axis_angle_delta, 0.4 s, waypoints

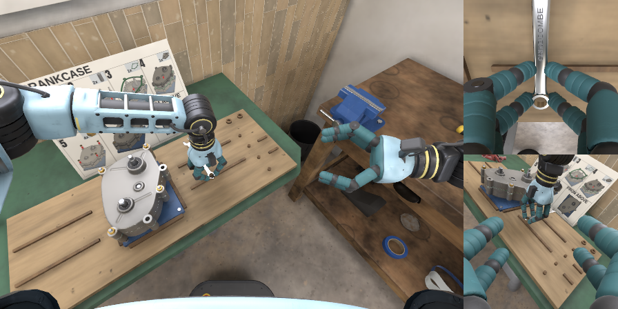R 366 -191 253, 26 93 -27, 93 -16 34, 70, tips 18 -43 129, 19 43 130, -19 43 129, -19 -43 130. L 441 68 70, 0 0 -100, 54 -84 0, 6, tips 18 11 130, 19 -11 131, -19 -14 131, -19 14 131. Base. Head 0 55. Camera 126 -1 605, 57 0 -82, 0 -100 0

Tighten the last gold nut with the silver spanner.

right position: 0.0 0.0 0.0; rotation: -0.09 0.87 0.49 0.4; thumb: 0.0 0.0 0.1; middle: 0.0 -0.1 0.0
left position: 0.0 0.1 8.4; rotation: -0.16 -0.95 0.25 0.1; gripper: 0.0; thumb: 0.0 -2.4 -1.4; index: 0.0 3.7 -2.6; middle: 0.0 3.9 -2.6; ring: 0.0 -3.9 -2.6
base: 0.0 0.0 0.0
head: 0.1 0.0
